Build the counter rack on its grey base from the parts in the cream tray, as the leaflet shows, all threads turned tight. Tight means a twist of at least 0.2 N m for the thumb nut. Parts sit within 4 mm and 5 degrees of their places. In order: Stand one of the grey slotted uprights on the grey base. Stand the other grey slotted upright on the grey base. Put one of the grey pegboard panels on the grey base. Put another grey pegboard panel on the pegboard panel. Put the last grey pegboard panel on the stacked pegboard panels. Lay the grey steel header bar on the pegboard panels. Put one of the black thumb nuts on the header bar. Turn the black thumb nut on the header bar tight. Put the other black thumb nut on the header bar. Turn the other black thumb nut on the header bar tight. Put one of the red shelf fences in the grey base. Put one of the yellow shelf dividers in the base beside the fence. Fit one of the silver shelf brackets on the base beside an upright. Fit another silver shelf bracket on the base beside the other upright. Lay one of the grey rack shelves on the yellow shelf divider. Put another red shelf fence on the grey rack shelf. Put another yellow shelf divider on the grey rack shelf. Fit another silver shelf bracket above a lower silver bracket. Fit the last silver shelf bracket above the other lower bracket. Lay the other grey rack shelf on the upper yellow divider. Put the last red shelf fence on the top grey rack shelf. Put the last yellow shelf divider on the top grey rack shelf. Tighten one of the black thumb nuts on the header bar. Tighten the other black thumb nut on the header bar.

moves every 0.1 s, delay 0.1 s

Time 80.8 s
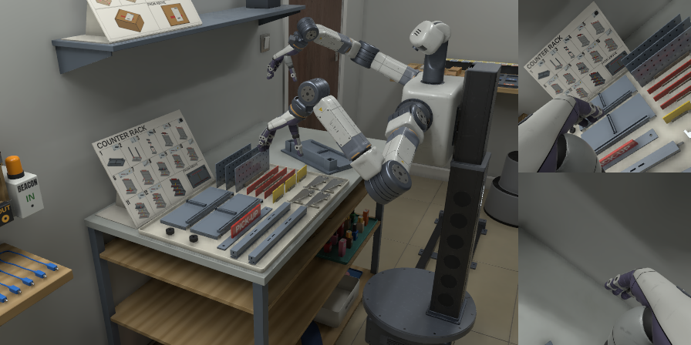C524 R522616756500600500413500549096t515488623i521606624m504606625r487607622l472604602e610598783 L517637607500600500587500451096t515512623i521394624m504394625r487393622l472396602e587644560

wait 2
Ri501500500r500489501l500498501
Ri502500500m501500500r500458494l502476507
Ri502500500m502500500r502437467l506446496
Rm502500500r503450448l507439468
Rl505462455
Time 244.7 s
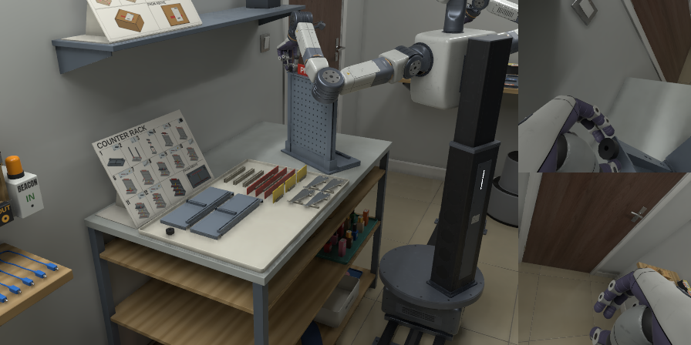C524 R730599860496600500449498586017t515531625i524563625m506563626r490540566l478538559e809579795 L532606760500600499559499420030t515476624i524431626m506431625r490459560l478459554e559601672

L501500500500443501500l501502503e508416491
L500501500500443500500r500500502l501501503
L500500501500443500500
L500499502501442500500r500500502l500500502
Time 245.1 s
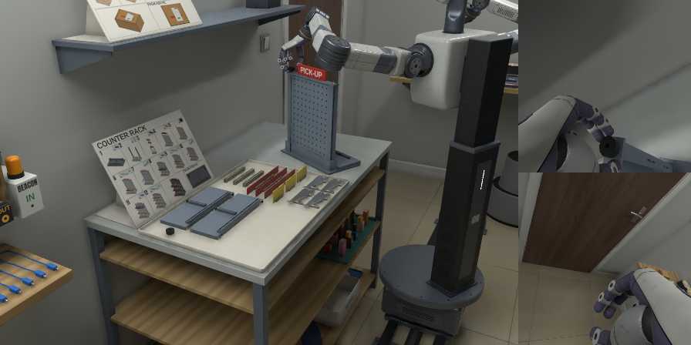C524 R730599860496600500449498586017t515531625i524563625m506563626r490540566l478539559e809579795 L532606759500600499597500475030t515476624i524431626m506431625r490460563l479461557e561576670

L500499503501442500500r500500502
L500500502500445500500r500500502
L499500501500455500500r500500502l500499501
L499500500500468500500
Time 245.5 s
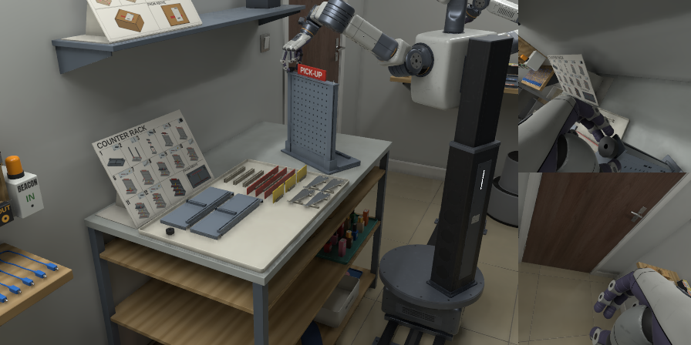C524 R730600860496600500449498586017t515531625i524563625m506563626r490540566l478539559e809579795 L532606760500600500588500548030t515476624i524431626m506431625r490460565l479461559e565548688

L500499499500483500500
hold
L500500500500499500500
hold
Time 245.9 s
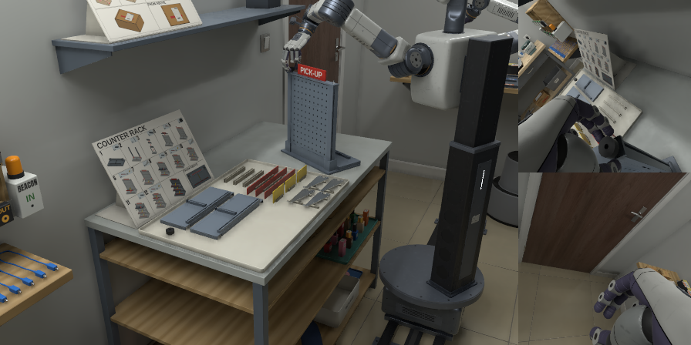C524 R730599860496600500449498586017t515531625i524563625m506563626r490540566l478539559e809579795 L532606760500600500575500566030t515476624i524431626m506431625r490460566l479461560e566544697

Lt500498500i500503500m500502500
L500500500500501500500t500496500i500506500m500505500
L500500499500502500500t500496500i500506500m500505500
L500500499500502500500t500496500i500506500m500505500
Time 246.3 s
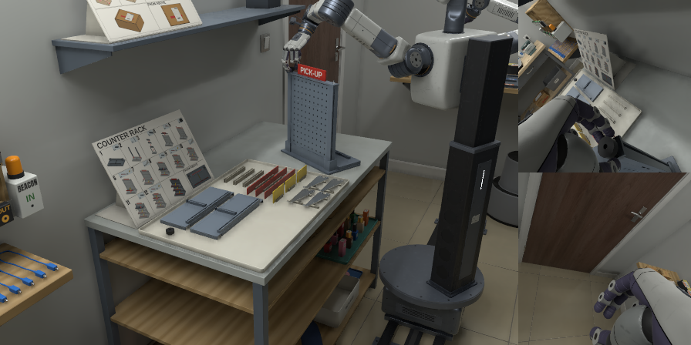C524 R730599860496600500449498586017t515531625i524563625m506563626r490540566l478539559e809579795 L532606760500600500576500565024t515473624i524435626m506434625r490460566l479461560e566544697

L500500500500503500500t500501500i500502500m500505500
L500500500500510500500t500498499i500503499m500501499
L500500500500520500500t501490497i499505498m500503498r500500498l500500499e496513479
L500500499501534500500t501481495i499508497m500505497r500500497l501500497
